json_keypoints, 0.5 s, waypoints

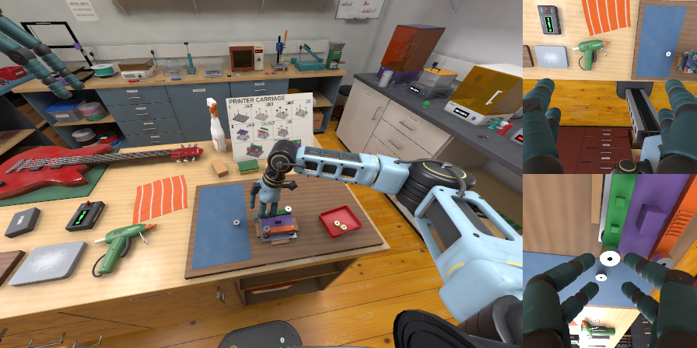R 448 -63 959, -4 28 -96, -99 -13 0, 29, tips 19 -23 131, 19 22 131, -19 21 131, -19 -21 131. L 476 303 1351, 0 0 -100, 0 -100 0, 112, tips 19 66 131, 19 -66 131, -19 -66 131, -19 66 131. Base. Head -10 45. Camera 134 -14 1448, 69 -12 -71, -17 -98 0
{"right": {"points": [452.9, -97.0, 1073.8, 472.5, -60.1, 958.6, 423.8, -66.6, 958.7], "thumb": [18.6, -23.0, 131.2], "index": [18.6, 22.4, 131.0], "middle": [-18.6, 21.2, 130.6], "ring": [-18.6, -20.9, 130.6]}, "left": {"points": [476.2, 303.4, 1471.2, 476.0, 237.4, 1351.3, 475.9, 369.1, 1351.2], "thumb": [18.6, 66.1, 131.0], "index": [18.6, -66.1, 131.0], "middle": [-18.6, -66.1, 131.0], "ring": [-18.6, 66.1, 131.0]}, "base": [0.0, 0.0, 0.000], "head": [-0.174, 0.787]}

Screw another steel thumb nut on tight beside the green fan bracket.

{"right": {"points": [469.0, -81.3, 1074.4, 438.6, -51.7, 959.5, 430.8, -100.0, 959.6], "thumb": [18.6, -23.5, 130.8], "index": [18.6, 22.1, 131.0], "middle": [-18.6, 21.9, 130.7], "ring": [-18.6, -22.2, 130.6]}, "left": {"points": [476.0, 303.8, 1471.2, 475.9, 237.8, 1351.2, 475.8, 369.5, 1351.1]}, "base": [0.0, -0.1, 0.000]}
